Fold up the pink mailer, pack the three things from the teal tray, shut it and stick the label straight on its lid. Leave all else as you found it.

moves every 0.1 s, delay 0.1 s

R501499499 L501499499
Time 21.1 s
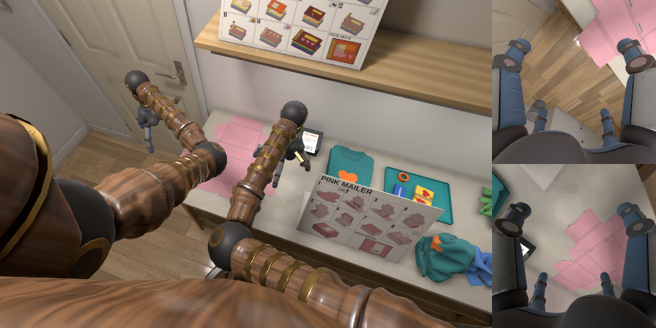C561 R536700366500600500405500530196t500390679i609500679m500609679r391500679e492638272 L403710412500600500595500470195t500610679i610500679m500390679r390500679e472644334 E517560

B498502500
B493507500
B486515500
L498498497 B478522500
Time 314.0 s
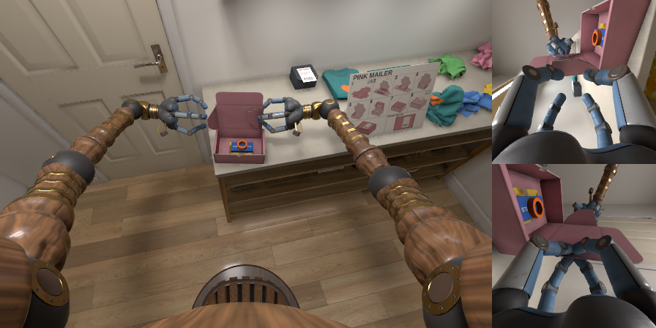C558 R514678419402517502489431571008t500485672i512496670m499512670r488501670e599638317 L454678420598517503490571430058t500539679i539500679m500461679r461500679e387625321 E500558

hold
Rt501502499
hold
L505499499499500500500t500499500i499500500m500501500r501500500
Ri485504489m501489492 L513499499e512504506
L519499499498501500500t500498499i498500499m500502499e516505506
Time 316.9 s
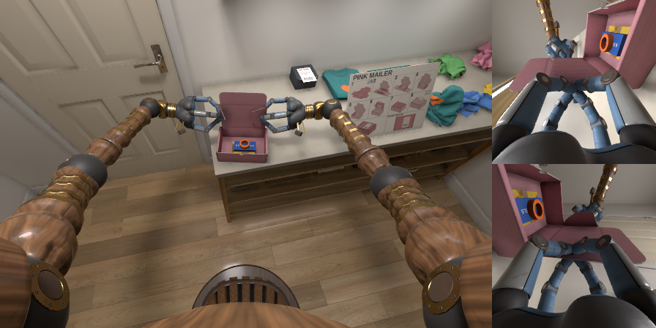C558 R517678420402517503490431571007t500485671i511495669m498511669r488501670e600638317 L472677421598517502489568427010t500516670i507501665m498486670r491501666e393629321 E500558

L507500497t500521507i530499513m502477508r472499512
L506499497t500522507i531499513m502472509r469499512
Lt500521506i539499515m501478506r468499512
Lt500515503i542498515m500489502r486500503
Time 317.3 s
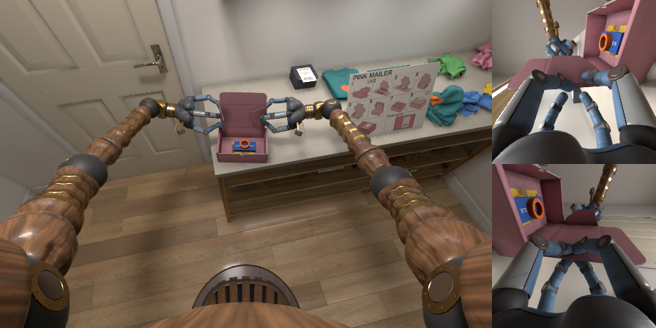C558 R516677420402517503490431571007t500485671i511495669m498511669r488501669e599638317 L471678421598517501489568427054t500537677i516501666m500464678r465500677e393629321 E500558

L508499497t500510502i543498515m500496501r496500501
L508499497t500501500i542498513m500499500
L505500500502501501500i526499510m500501500
L502500502503501501500t500492498i501499503m500507498r507500498
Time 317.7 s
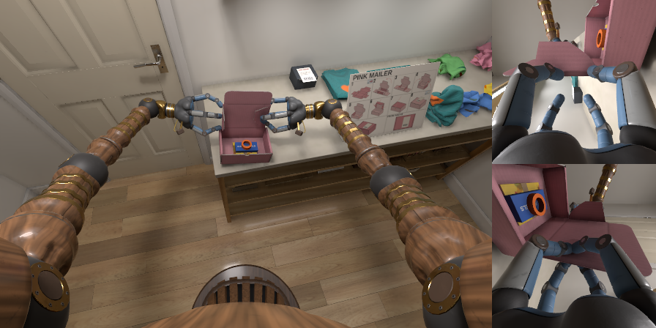C558 R517677420402517502490431571008t500485671i512493669m498512669r487502670e600638317 L470677421599516500489568428071t500548680i545501677m500457679r457500679e393629322 E500558

L500500504503501501500t500489496i484499497m500513495r513500495
L497500504502501502500t500488496i479498495m500516494r516500494
Rr511498494 L494499503502500502500t500502501i504499503m500494502r494500502
Ri489506493 L489498501t500506503i514498506
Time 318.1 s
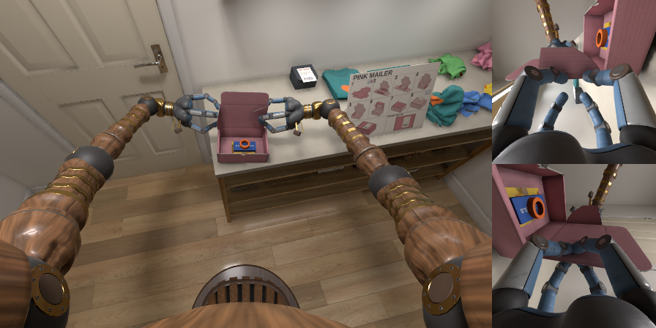C558 R515678419402517502489431571008t500485672i512494670m499512670r488502670e599638317 L468678422599517498487571431045t500536676i529501674m500470674r470500674e397626326 E500558

L486498499i518499506
Rr510498494 L486498499i513499503
L486498500
L488498499i499500499
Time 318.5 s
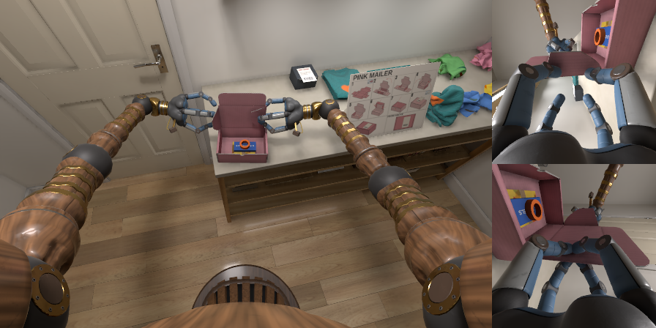C558 R514678419402518502489431571008t500485672i512494670m499512670r488502670e599638317 L462678423598517499487571431064t500542679i547500680m500458679r458500679e396625326 E500558

L493498499i495500499
hold
Ri489505493
hold
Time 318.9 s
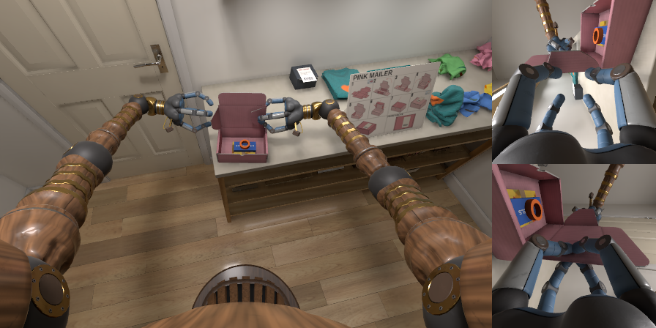C558 R514678419402518502489431571008t500485672i512494670m499512670r488502670e599638317 L459677424598517499487571431065t500543679i543500679m500458679r458500679e397624327 E500558

hold
hold
R500498498 L500499496
hold
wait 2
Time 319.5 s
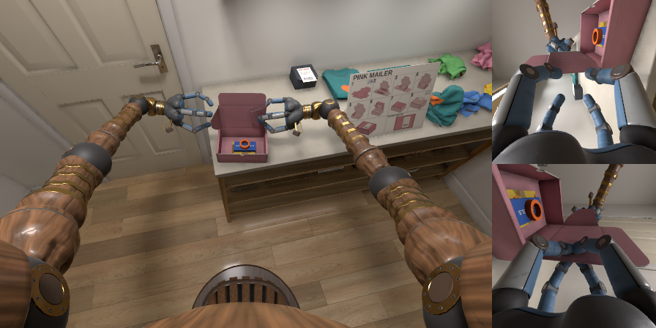C558 R514678419402518502489431571008t500485672i512494670m499512670r488502670e599638317 L459678423598517499487571431065t500543679i543500679m500458679r458500679e396624327 E500558

L504498495500499500500t500503500i502500500m500497500r497500500
L508498492
L510498491500498500500t500505500i504500500m500495500r495500500
L511498492500498500500t500502500i502500500m500497500r498500500
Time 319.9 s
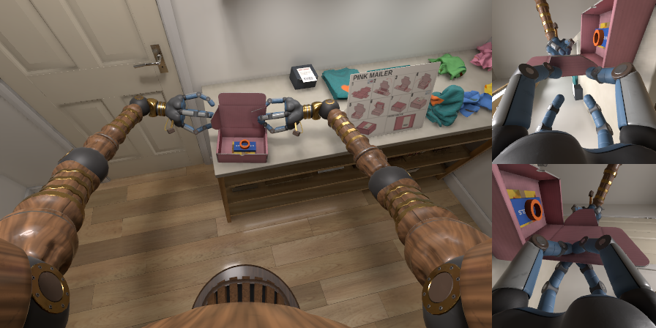C558 R514678419402517502489431571008t500485672i512494670m499512670r488502670e599638317 L461677422598517500488571431070t500545679i545500679m500456679r455500679e394626324 E500558

L512499494t500501500i502501500r498500500
L514499497r500501500
Ri489504493 L516499498r500501500
L516499498t500497500i500500501m500502500r503500500
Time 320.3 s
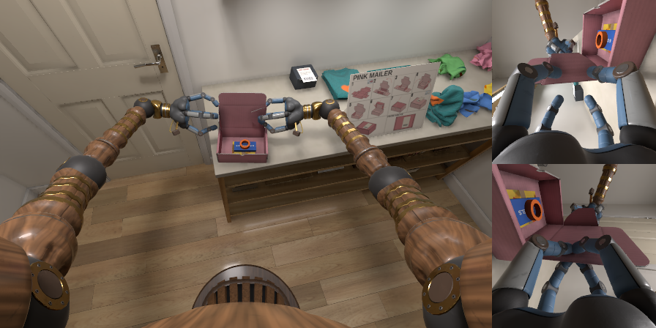C558 R515678419402518502489431571008t500485672i512494670m499512670r488502670e599638317 L467677421598517502489571431074t500547679i545500678m500453679r453500679e392630320 E500558

Rr510499494 L514499498t500496499i497500499m500504499r505499499
Ri490504494m502490494 L512498498t500492498i490500497m500511497r511499497
Ri489506493 L510498498500499500500t500487495i481500493m500520493r519500493
Rr511498493 L509499498t500487495i482500494m500518493r518500493
